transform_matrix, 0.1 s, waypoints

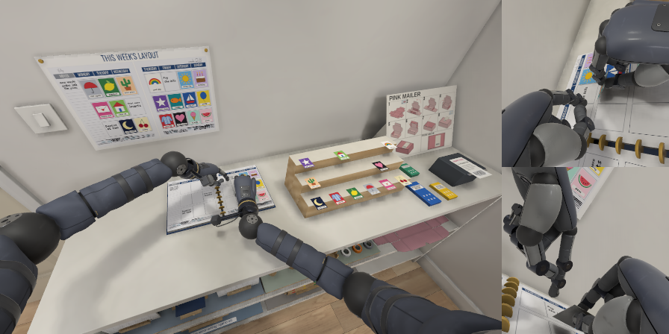R 654 -44 50, 77 4 -64, 64 -5 76, 0, tips 15 42 123, 17 53 125, 7 45 62, -10 43 56, -22 41 51. L 648 49 49, 2 -2 -100, -71 70 -3, 0, tips 33 -78 94, 29 -110 122, 6 -41 64, -10 -37 59, -22 -38 54. Base. Head -9 42. Camera 133 -13 605, 73 -11 -67, -15 -99 0
right matrix: 0.002 0.643 0.766 0.654 0.998 -0.054 0.042 -0.044 0.068 0.764 -0.641 0.050; gripper: 0.000; thumb: 0.015 0.042 0.123; index: 0.017 0.053 0.125; middle: 0.007 0.045 0.062; ring: -0.010 0.043 0.056; little: -0.022 0.041 0.051
left matrix: -0.702 -0.712 0.025 0.648 -0.713 0.701 -0.023 0.049 -0.001 -0.034 -0.999 0.049; gripper: 0.000; thumb: 0.033 -0.078 0.094; index: 0.029 -0.110 0.122; middle: 0.006 -0.041 0.064; ring: -0.010 -0.037 0.059; little: -0.022 -0.038 0.054
base: 0.000 0.000 0.000
head: -0.155 0.735

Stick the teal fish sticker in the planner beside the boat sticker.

right matrix: 0.002 0.644 0.765 0.651 0.998 -0.054 0.043 -0.045 0.069 0.763 -0.643 0.038; gripper: 0.001; thumb: 0.016 0.051 0.120; index: 0.018 0.044 0.121; little: -0.021 0.041 0.051
left matrix: -0.702 -0.712 0.025 0.647 -0.713 0.701 -0.023 0.049 -0.001 -0.034 -0.999 0.049; thumb: 0.032 -0.078 0.095; index: 0.028 -0.110 0.122; little: -0.022 -0.038 0.055
head: -0.141 0.736
